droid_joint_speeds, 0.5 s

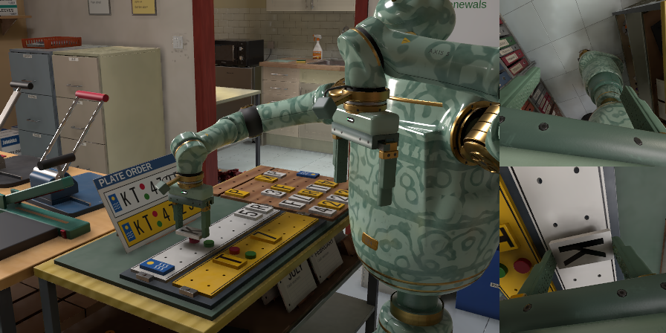R joints 67 56 -71 98 -139 105 -27, 470 -316 77, 0 1 -100, 56 -83 -1, 75. L joints 138 59 -107 119 160 -121 100, 365 266 357, 0 0 -100, 0 -100 0, 110. Torso joints 374. Base. Camera 839 952 629, -37 -89 -28, -92 39 -1

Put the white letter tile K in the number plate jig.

[0.13, -0.53, -0.08, -0.60, -0.06, -0.02, -0.07, 0.41, 0.00, 0.00, 0.00, 0.00, 0.00, 0.00, 0.00, 0.00, 0.000, 0.000, 0.000, 0.000]
